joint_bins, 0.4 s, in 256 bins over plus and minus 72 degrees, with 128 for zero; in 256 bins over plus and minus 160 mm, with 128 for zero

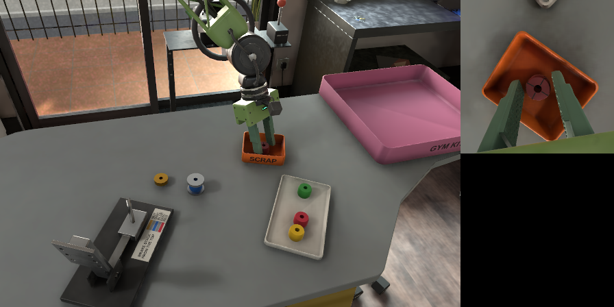R joints -18 61 74 -25 30 -123, 1079 284 19, 34 -11 -93, -31 -95 0, 37. Torso joints 723. Base. Camera 1290 -365 613, -31 67 -67, 88 47 5

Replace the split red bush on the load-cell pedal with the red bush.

128 125 128 130 131 125 90 128 128 128 128
